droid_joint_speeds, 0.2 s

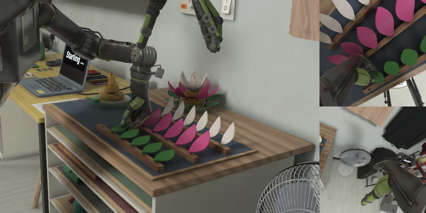R joints 80 79 -43 114 -98 93 -149, 422 -380 386, 0 -1 -100, 100 0 0, 96, tips 15 -12 123, 21 106 124, 4 106 125, -13 107 122, -28 104 102. L joints 41 47 -58 109 68 -94 82, 342 167 42, -63 -36 -69, -60 -33 73, 0, tips 15 -38 125, 23 -53 126, 6 -53 125, -10 -40 65, -21 -39 59. Torso joints 454. Base. Camera 334 -1085 493, 9 95 -29, 100 -8 4

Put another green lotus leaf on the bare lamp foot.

[0.00, -0.01, 0.00, -0.01, -0.01, 0.00, 0.00, 0.00, 0.000, 0.000, 0.000, 0.000, 0.000, 0.000, 0.000, 0.000, 0.000, 0.000, 0.000, 0.000, 0.000, 0.000, 0.000, 0.01, -0.02, 0.02, -0.10, 0.11, -0.03, -0.08, 1.00, 0.000, -0.009, -0.001, -0.001, 0.008, -0.001, 0.000, 0.012, -0.003, 0.000, 0.005, -0.005, 0.001, 0.000, -0.006, 0.000, 0.000, 0.000, 0.00]
